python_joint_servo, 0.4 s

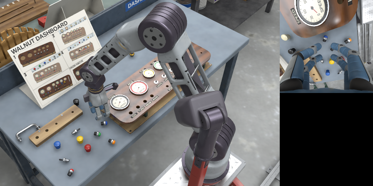R joints -16 23 120 -2 36 -145, 720 121 108, 3 -2 -100, -96 29 -3, 23, tips 19 -20 146, 18 20 146, -18 20 147, -18 -20 147. Torso joints 441. Base. Camera 0 626 1184, 46 -48 -74, -72 -69 0
arm.servo_j([-0.274, 0.405, 2.088, -0.042, 0.627, -2.539])
arm.gripper.move(0.023)
arm.move_thumb(0.019, -0.020, 0.146)
arm.move_index(0.018, 0.020, 0.146)
arm.move_middle(-0.018, 0.020, 0.147)
arm.move_ring(-0.018, -0.020, 0.147)
torso.move(0.441)
base.move(0.000, 0.000, 0.000)

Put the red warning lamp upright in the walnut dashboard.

arm.servo_j([-0.497, 0.435, 2.111, -0.062, 0.542, -2.616])
arm.move_thumb(0.019, -0.020, 0.147)
arm.move_index(0.018, 0.019, 0.146)
